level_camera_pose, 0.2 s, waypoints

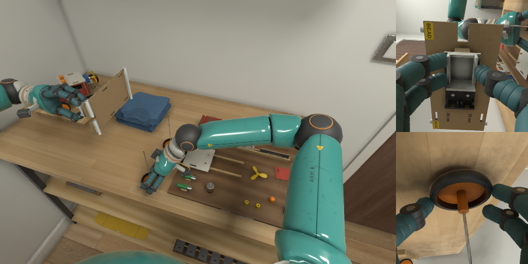R -141 589 374, -54 84 1, -14 -8 -99, 55, tips 0 -38 145, 12 38 147, -12 29 146. L -309 361 450, 96 0 -28, 0 100 0, 25, tips 0 21 145, 12 -21 146, -12 -21 146. Base. Camera 621, 2 71 71, 100 -3 0
R465647344446584501486492401055t500500500i500500500m500500500 L423590362596500472500600500025t500500500i500500500m500500500 B500500500

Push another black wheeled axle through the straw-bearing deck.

R465648344446584501486492401039t500509499i500490499m500498500 L423590362596500472500600500010t500477491i500520492m500521491
